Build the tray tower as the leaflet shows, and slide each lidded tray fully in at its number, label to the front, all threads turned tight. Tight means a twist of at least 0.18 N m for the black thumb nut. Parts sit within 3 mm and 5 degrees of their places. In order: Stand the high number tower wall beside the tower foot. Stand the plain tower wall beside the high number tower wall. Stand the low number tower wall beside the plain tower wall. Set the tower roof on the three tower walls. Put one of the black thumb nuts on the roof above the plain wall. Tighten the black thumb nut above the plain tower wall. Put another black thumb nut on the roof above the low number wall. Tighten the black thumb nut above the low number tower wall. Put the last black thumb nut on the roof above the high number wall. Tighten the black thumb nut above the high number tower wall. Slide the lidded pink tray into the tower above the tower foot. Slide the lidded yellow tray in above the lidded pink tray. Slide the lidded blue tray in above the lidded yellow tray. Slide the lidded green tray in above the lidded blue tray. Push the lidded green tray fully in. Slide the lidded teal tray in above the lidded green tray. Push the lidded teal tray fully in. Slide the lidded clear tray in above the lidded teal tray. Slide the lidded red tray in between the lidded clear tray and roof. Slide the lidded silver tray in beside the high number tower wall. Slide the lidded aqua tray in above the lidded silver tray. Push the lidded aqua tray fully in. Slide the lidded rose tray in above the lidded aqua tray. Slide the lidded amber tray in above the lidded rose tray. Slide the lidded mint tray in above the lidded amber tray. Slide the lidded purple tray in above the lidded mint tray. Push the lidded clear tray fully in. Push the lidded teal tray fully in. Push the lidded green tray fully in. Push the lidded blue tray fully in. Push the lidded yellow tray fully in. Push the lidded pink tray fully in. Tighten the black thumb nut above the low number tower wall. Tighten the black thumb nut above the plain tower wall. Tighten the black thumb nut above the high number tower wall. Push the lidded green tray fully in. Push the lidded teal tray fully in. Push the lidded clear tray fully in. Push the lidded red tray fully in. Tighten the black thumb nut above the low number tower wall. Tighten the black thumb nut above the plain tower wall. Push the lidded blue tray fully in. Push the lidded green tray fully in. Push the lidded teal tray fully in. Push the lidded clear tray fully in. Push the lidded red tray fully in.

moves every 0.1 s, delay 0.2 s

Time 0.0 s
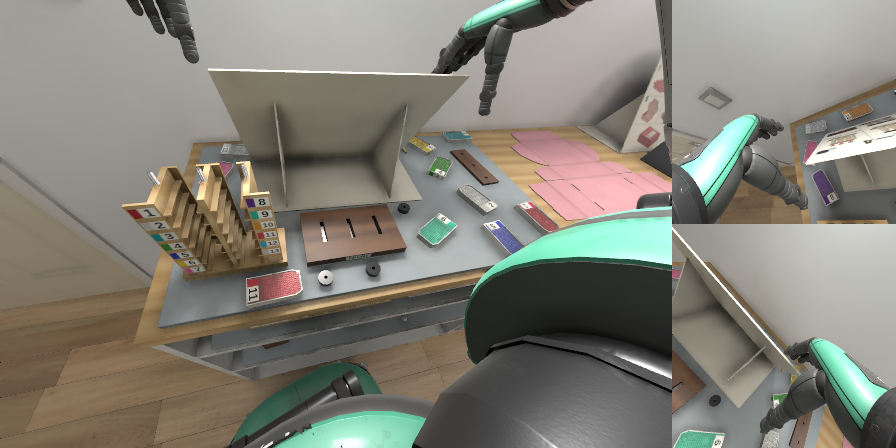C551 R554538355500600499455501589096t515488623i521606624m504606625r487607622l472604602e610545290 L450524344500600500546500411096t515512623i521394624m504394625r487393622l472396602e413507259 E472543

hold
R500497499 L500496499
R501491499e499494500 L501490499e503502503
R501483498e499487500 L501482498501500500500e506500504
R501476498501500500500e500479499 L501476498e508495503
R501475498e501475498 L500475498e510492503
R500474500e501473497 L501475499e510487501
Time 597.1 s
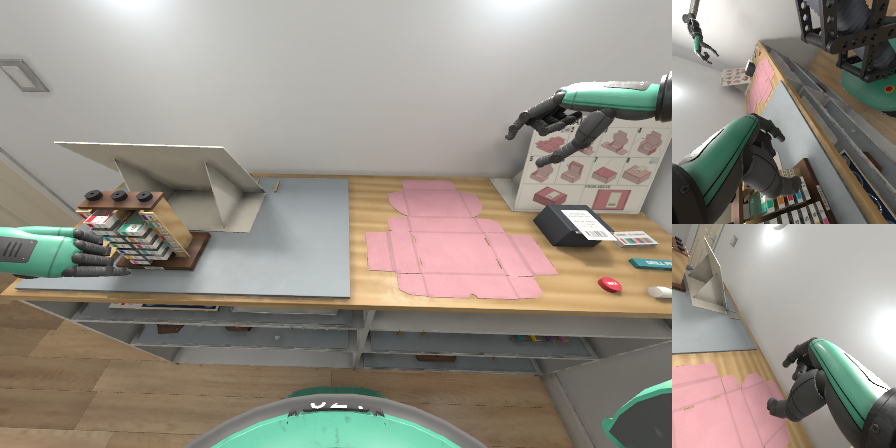C548 R584553344478594526440466572035t515512624i515581625m507544574r490540566l479539560e625519233 L389592305500592540400499502040t515491624i515415625m506457574r490460566l479461560e373524212 E500545

B500501500
B500505500
B499511500
B499519499
B499527499
B498535499
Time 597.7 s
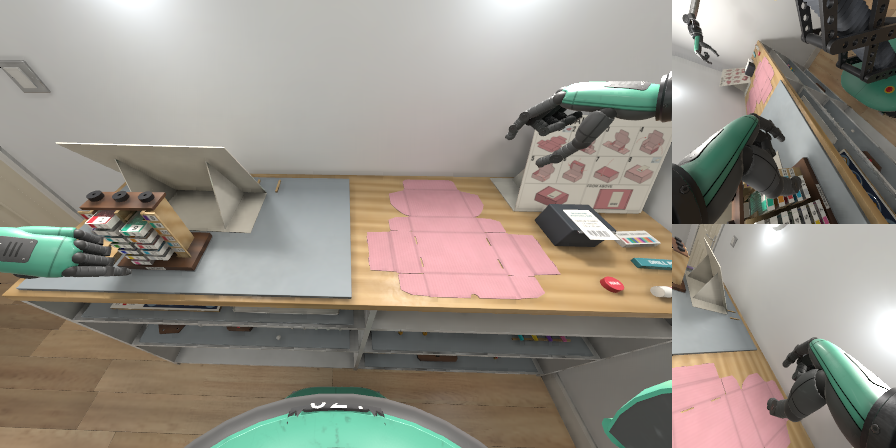C548 R584553344478594526440466572035t515512624i515581625m507544574r490540566l479539560e624519233 L389592305500592540400499502040t515491624i515415625m506457574r490460566l479461560e372524212 E500545

B498541499
B498545498
B498549498
B497552498
L499500500 B497553498
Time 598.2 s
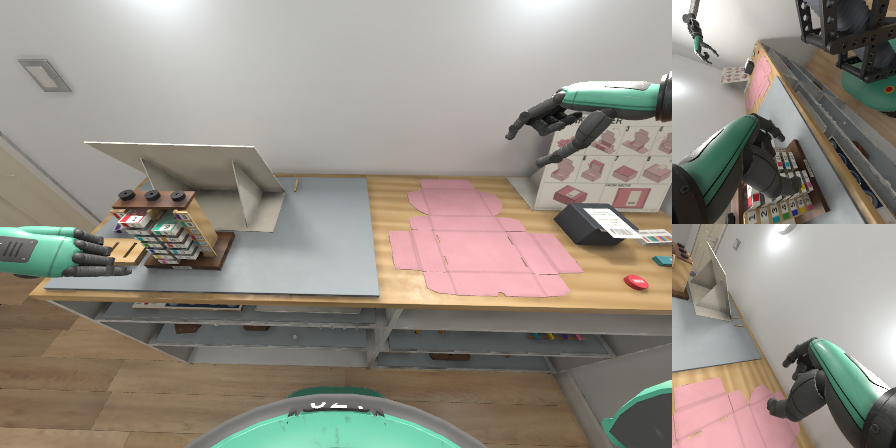C548 R584553344478594526440466572035t515512624i515581625m507544574r490540566l479539560e625519233 L389592306501592540400500502040t515491624i515415625m506457574r490460566l479461560e373524212 E500545

B497553498
B498552499
B498549499
B498545498
B498541498
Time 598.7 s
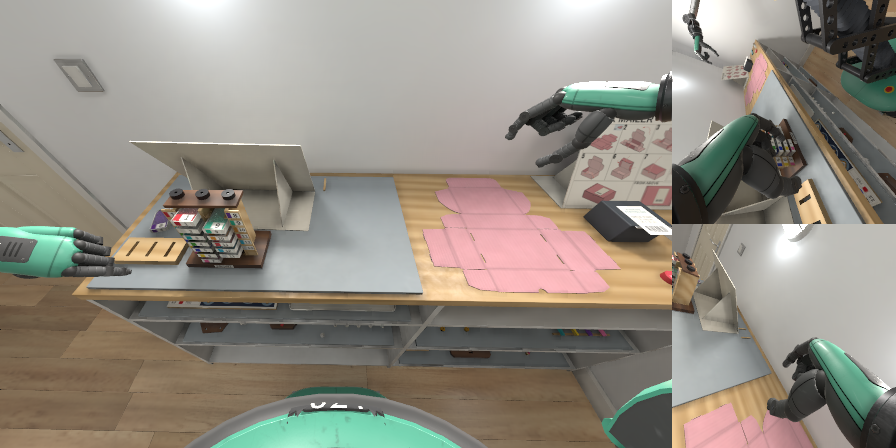C548 R584553344478594526440466572035t515512624i515581625m507544574r490540566l479539560e626519233 L389593306501592540400500502040t515491624i515415625m506457574r490460566l479461560e373524212 E500545

B498535499
B498528499
B499520499
B500513500
hold
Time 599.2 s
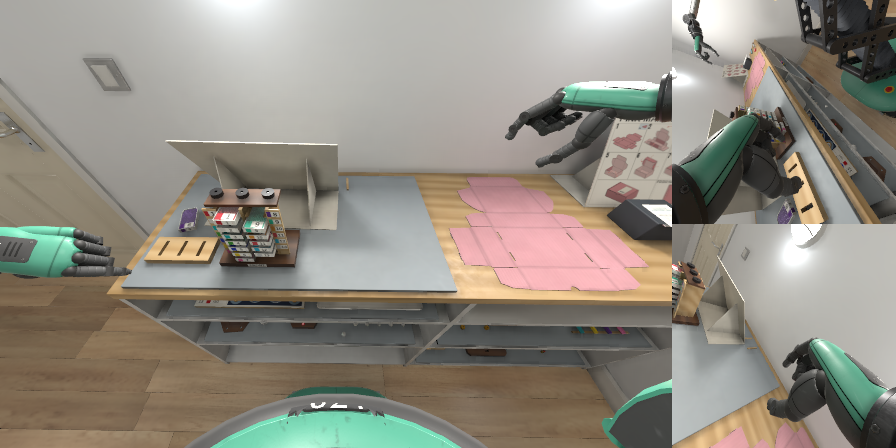C548 R584553344478594526440466572035t515512624i515581625m507544574r490540566l479539560e626519233 L389593306501592540400500502040t515491624i515415625m506457574r490460566l479461560e374524212 E500545

hold
hold
hold
hold
hold
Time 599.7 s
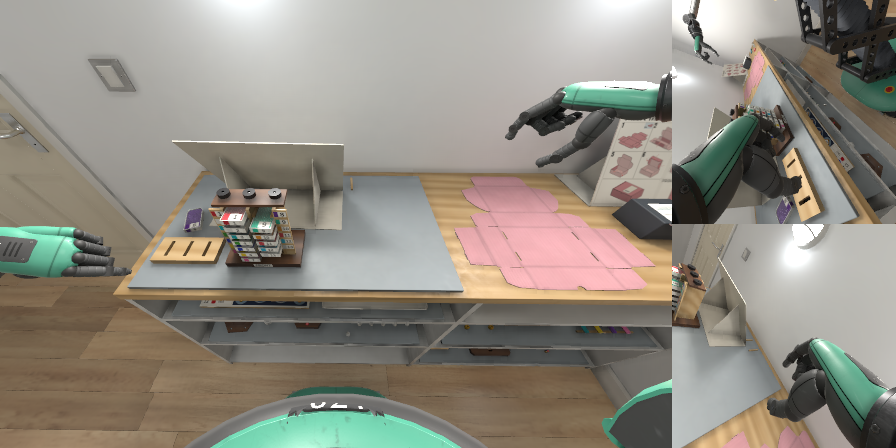C548 R584553344478594526440466572035t515512624i515581625m507544574r490540566l479539560e625519233 L389592306501592540400500502040t515491624i515415625m506457574r490460566l479461560e373524212 E500545

hold
hold
hold
L500502505
L499505512
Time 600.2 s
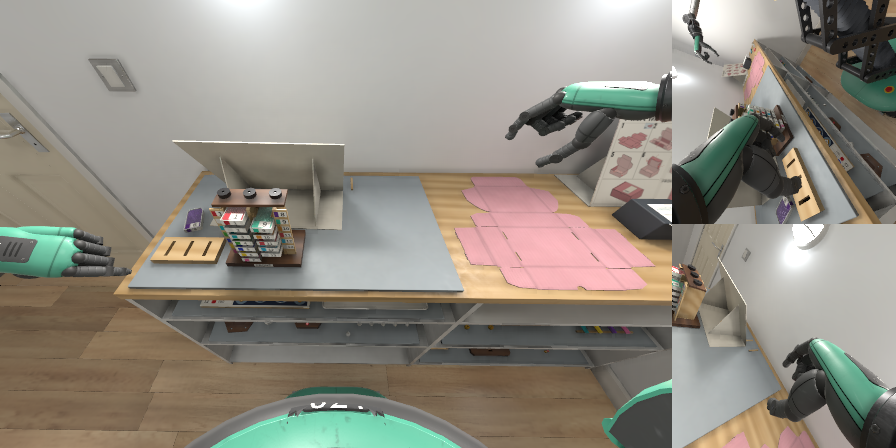C548 R584553344478594526440466572035t515512624i515581625m507544574r490540566l479539560e626519233 L389593306501592540400500502040t515491624i515415625m506457574r490460566l479461560e373524212 E500545

L498510522
L498514532
L498517540499498500500
L498518544498496500500
L499519546497494500500
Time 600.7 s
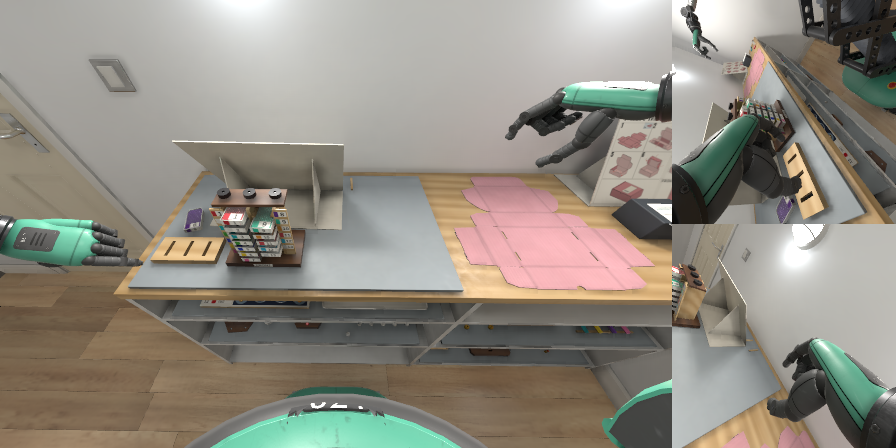C548 R584553344478594526440466572035t515512624i515581625m507544574r490540566l479539560e625519233 L389597315501592539400500503040t515491624i515415625m506457574r490460566l479461560e371528221 E500545

L499519546496492500500
L498519546495490500500
L498519547494489500500
L498519547494489500500
L498518546495490500500
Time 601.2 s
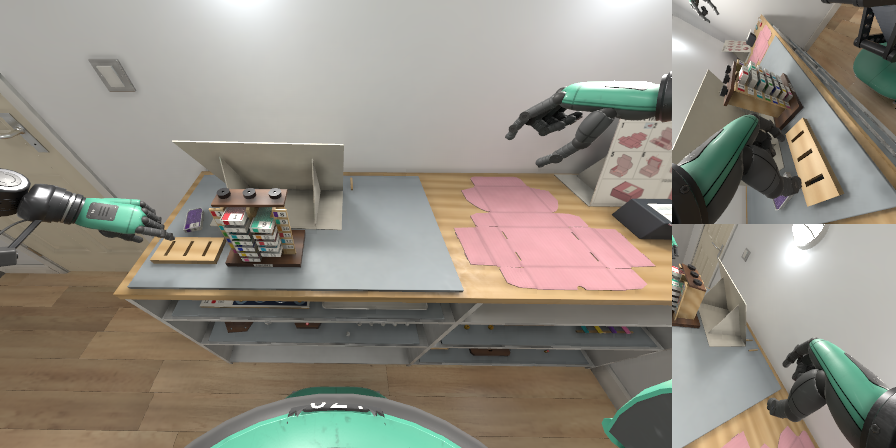C548 R584553344478594526440466572035t515512624i515581625m507544574r490540566l479539560e625519233 L387608341497595531401501489040t515491624i515415625m506457574r490460566l479461560e372542250 E500545

L498516541495491500500
L498514535496492500500
L498509525498494500500e518505529
L498505515499496500500
L498501506
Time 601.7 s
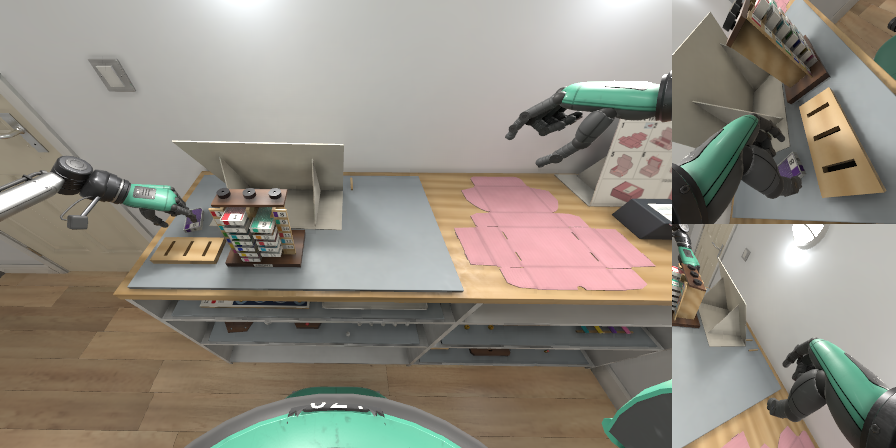C548 R584553344478594526440466572035t515512624i515581625m507544574r490540566l479539560e625519233 L386617360495598521404500474040t515491624i515415625m506457574r490460566l479461560e382550269 E500545

hold
hold
L500500500
hold
L500504502
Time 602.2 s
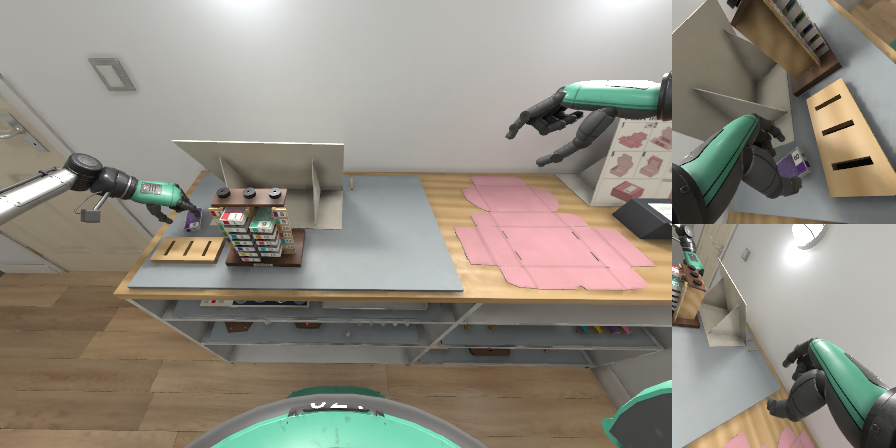C548 R584553344478594526440466572035t515512624i515581625m507544574r490540566l479539560e625519233 L386618365494598520405500470040t515491624i515415625m506457574r490460566l479461560e385550274 E500545

L500508504500499500500
L500513506
L499516506
L500517505
L500516503t500497500i500503500
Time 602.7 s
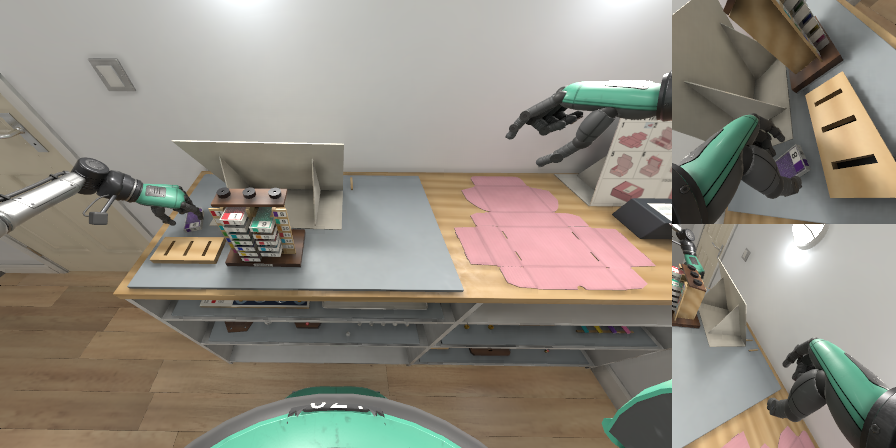C548 R584553344478594526440466572035t515512624i515581625m507544574r490540566l479539560e625519233 L386623366494598520405500469040t515491624i515415625m506457574r490460566l479461560e388551277 E500545

L500512501t500495500i500505500
L499507500
Lt500496500i500505500
Lt500497500i500505500
Lt500497500i500505500
